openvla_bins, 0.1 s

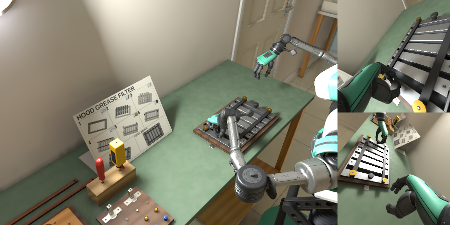R 510 -200 1607, -1 77 63, -94 22 -28, 37, tips 15 21 124, 23 73 125, 6 73 125, -10 40 66, -21 39 60. L 236 98 1388, 0 79 62, 27 60 -76, 19, tips 15 -29 124, 24 -63 125, 7 -62 125, -10 -43 56, -22 -42 51. Base. Camera 991, 1 -78 -62

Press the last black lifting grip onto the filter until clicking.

128 128 128 128 128 128 98 128 128 128 128 128 128 128 128 128 128 128 128 128 128 128 128 130 130 128 128 128 11 128 128 128 128 128 128 128 128 128 128 128 128 128 128 128 128 128 128
